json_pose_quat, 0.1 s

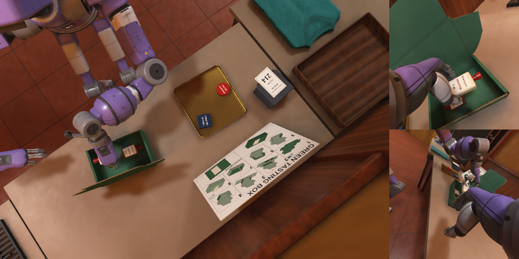R 461 -301 137, 3 17 -98, 20 96 17, 58, tips 15 11 124, 24 83 126, 6 83 125, -10 40 66. L 565 -32 118, -9 1 -100, -100 1 9, 41, tips 14 -19 124, 24 -75 125, 7 -76 125, -11 -43 55. Base. Camera 747 243 1179, -14 6 -99, 38 92 0
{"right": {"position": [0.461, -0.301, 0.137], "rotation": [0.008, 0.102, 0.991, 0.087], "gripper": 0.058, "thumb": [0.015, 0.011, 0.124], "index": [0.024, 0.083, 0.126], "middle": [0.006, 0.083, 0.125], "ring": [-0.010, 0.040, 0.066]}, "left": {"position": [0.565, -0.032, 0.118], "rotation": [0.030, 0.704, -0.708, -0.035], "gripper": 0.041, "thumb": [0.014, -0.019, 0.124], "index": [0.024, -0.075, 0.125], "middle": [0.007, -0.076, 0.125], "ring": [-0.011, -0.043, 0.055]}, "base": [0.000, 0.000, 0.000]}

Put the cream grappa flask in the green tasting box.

{"right": {"thumb": [0.015, 0.010, 0.124], "middle": [0.006, 0.084, 0.125]}, "left": {"position": [0.563, -0.032, 0.102], "rotation": [0.033, 0.710, -0.702, -0.029], "gripper": 0.026, "thumb": [0.015, -0.035, 0.121], "index": [0.023, -0.067, 0.124], "middle": [0.006, -0.068, 0.123]}}
